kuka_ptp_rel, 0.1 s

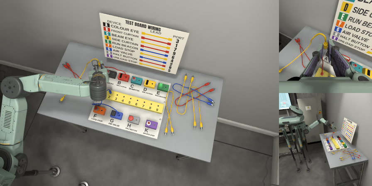R joints -21 116 85 93 114 108 -102, 820 -143 1066, 63 46 -62, 60 -80 1, 13. Torso joints 602. Base. Camera 466 -543 2020, 31 15 -94, 43 -90 -1

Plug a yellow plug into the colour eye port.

PTP_REL {A1 3.77, A2 -1.16, A3 3.89, A4 -4.28, A5 0.66, A6 -0.24, A7 -2.05}
GRIP(7.8)
